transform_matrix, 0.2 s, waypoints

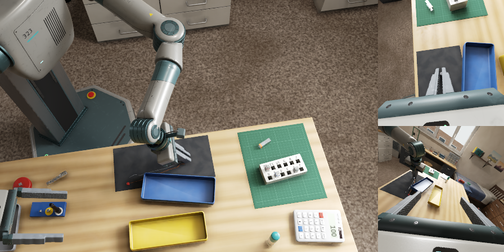R 501 -462 216, 81 49 -33, 58 -74 34, 128. L 678 -91 19, 34 25 -90, 59 -81 0, 8. Camera 963 -528 1221, -24 40 -88, 89 46 -4
right matrix: 0.075 0.583 0.809 0.501 0.468 -0.737 0.488 -0.462 0.881 0.342 -0.328 0.216; gripper: 0.128
left matrix: 0.732 0.587 0.344 0.678 0.530 -0.809 0.252 -0.091 0.427 -0.002 -0.904 0.019; gripper: 0.008

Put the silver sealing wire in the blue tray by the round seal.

right matrix: 0.074 0.583 0.809 0.501 0.468 -0.737 0.488 -0.461 0.880 0.343 -0.328 0.216
left matrix: 0.723 0.600 0.343 0.680 0.543 -0.800 0.255 -0.092 0.427 0.001 -0.904 0.046; gripper: 0.001
